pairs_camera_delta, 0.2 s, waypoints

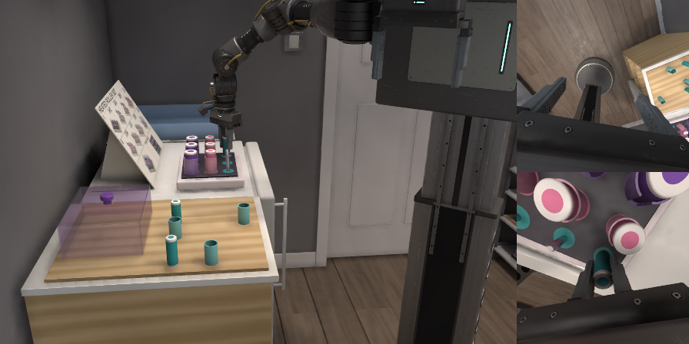R -110 -92 1704, 0 93 36, -71 -26 65, 24. L 241 -149 766, 0 93 37, -85 -19 49, 110. Base. Camera 622, 0 -93 -37

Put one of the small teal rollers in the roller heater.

R: position x=+0 y=+0 z=+0 rotation rx=-0.1 ry=+0.0 rz=+0.0 grip=+18 | L: position x=+0 y=+0 z=+0 | base forward=+0 left=+0 turn_left=+0.0
